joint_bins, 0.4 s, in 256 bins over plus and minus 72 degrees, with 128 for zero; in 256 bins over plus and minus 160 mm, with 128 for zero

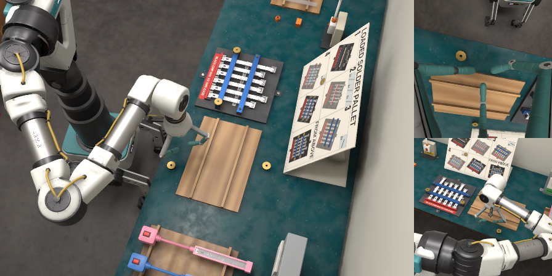R joints 73 61 -74 134 80 -95 8, 460 -223 34, 1 1 -100, 45 89 1, 38, tips 0 -25 167, 22 13 167, -22 13 167. Torso joints 284. Base. Camera 674 -793 1253, -10 45 -89, 99 15 -4

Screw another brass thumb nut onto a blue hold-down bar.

123 139 127 131 125 134 89 56 128 128 128 128 128 128 128 128 128 128 128 128 128
